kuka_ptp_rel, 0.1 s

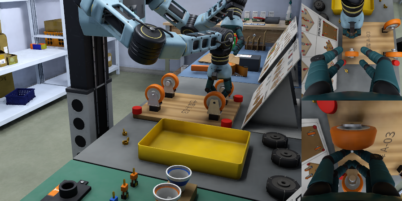R joints 58 23 -75 89 63 -84 -118, 466 -34 926, 1 12 -99, -100 1 -1, 2, tips 18 -8 131, 19 10 132, -19 7 130, -19 -5 131. L joints 40 32 -30 105 76 -99 48, 467 95 1077, -1 -53 -85, -100 1 0, 40, tips 18 28 131, 19 -28 131, -19 -27 131, -19 28 131. Torso joints 803. Base. Camera 658 -1171 1316, -35 87 -34, 93 37 -1

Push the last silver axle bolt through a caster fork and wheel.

R: PTP_REL {A1 0.56, A2 -0.19, A3 0.16, A4 0.23, A5 0.43, A6 -0.56, A7 0.34}
R: GRIP(0.4)
L: GRIP(40.1)
